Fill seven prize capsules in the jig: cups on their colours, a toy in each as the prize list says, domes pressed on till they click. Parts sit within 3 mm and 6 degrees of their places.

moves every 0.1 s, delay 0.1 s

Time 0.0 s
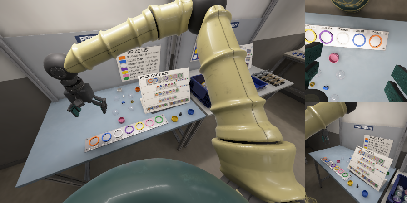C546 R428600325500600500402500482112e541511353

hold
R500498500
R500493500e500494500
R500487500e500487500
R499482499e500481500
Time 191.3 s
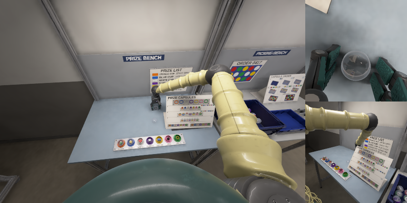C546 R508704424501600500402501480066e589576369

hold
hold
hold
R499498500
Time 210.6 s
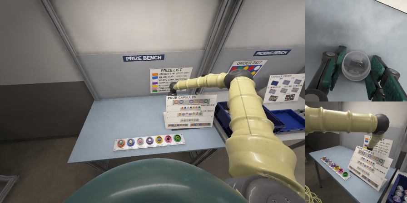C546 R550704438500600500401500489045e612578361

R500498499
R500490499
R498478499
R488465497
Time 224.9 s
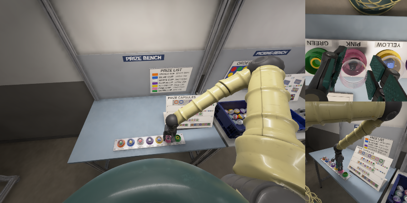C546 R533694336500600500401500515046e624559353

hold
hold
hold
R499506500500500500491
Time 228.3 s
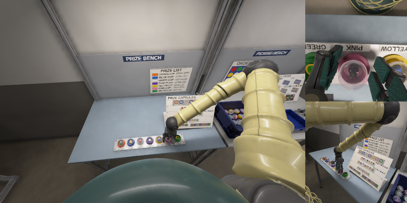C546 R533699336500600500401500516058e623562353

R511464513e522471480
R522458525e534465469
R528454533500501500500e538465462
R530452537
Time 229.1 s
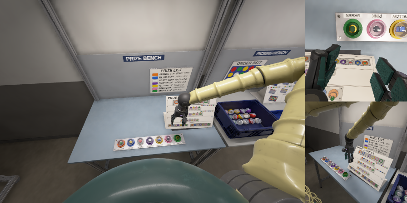C546 R552661360499600500401499517066e650539325

R529456543500501499500
R530458545
R530461548500501499500
R531466550500502499500
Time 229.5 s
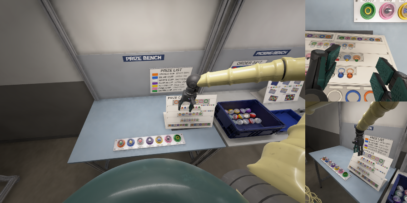C546 R565642379499600500402499518066e656536316

R532473553
R534481555
R535494556500501499500
R536506557
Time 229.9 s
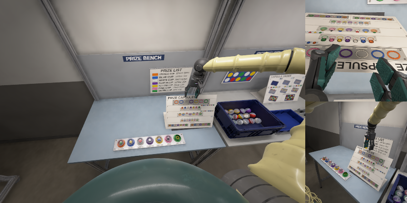C546 R579631402499600500402499520066e654536318

R535517555501501499500
R534527552
R533535548501501499500
R532540545
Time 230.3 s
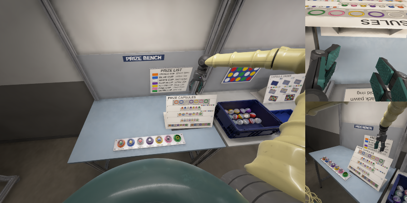C546 R593640426499600499402500521066e647541329

R530545542502501499500
R530548539
R529550536501501499500
R528552534
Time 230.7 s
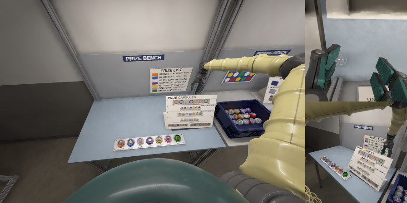C546 R607659444499600499402500522066e638555341

R525553531502501499500
R521550526
R515540516502501499500
R508528508
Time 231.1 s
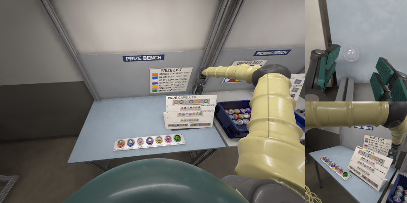C546 R616681457500600499403500523066e629571350

R503514503
hold
hold
hold
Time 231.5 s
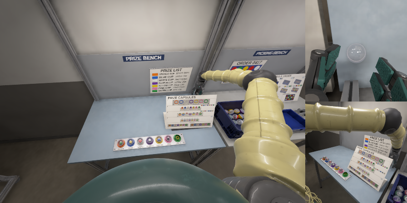C546 R618686458500600500403500524066e628574351

R499507500500500500500
R499515500
R499523500
R500526501
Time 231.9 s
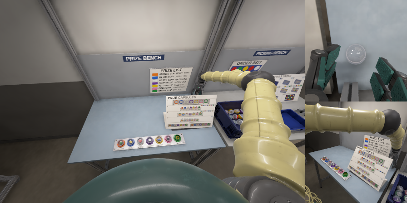C546 R618690459500600500403500524066e627576352

R500525500
R499521500e492512504
R498517500
R499513500
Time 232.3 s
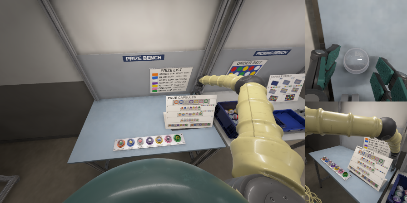C546 R618702459500600500403500524066e623585354

R500507499
R500502499
hold
hold
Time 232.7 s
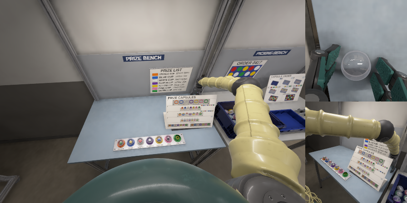C546 R618705459500600500403500524066e622586355

hold
hold
R500498499
hold
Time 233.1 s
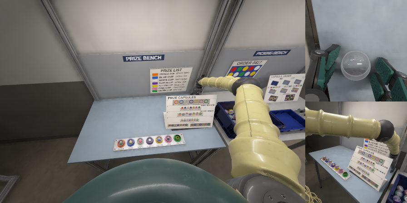C546 R618705459500600500403500524066e623586355

hold
hold
R499499500500500500478
hold
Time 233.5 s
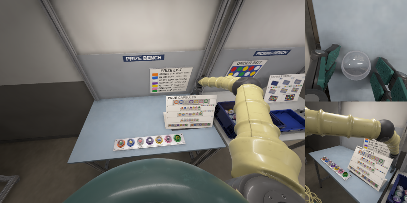C546 R618704459500600500403500524064e623586355

hold
hold
R499498499
R499488499
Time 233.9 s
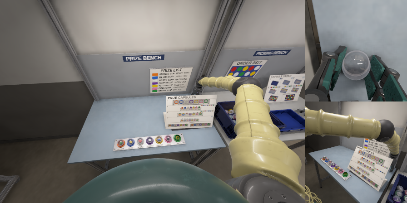C546 R618704459500600500403500524045e623586354

R499475498
R494459492
R487447485
R480442477e523451481
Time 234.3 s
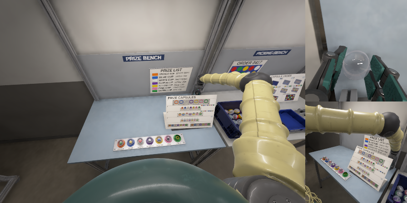C546 R616691456500600500403500524044e627578352

R477442472e522451478
R476443469
R476445467
R475446465
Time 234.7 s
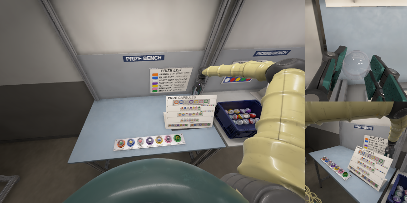C546 R606664442500600501403500524044e641553339

R475447464
R475449462
R474450459
R473455455
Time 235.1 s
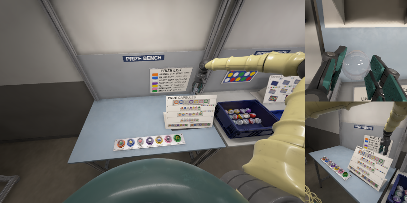C546 R596642426500600502403500524045e650541326

R473462451
R473476445
R472490441
R472508441
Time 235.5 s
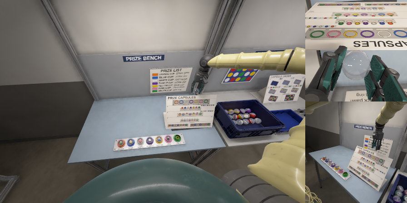C546 R586631406500600502403500524045e656537316

R473523443
R475535447
R476540451
R476545454
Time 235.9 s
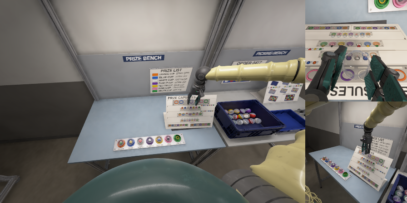C546 R575642382501600501403500524044e662540310

R475546456499500501500
R476547457
R476548459
R476549460
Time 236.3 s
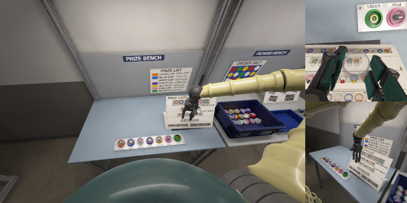C546 R564665361501600500403500524044e657545318

R476549462
R477549465
R479547469e477527533
R485537478e484525524
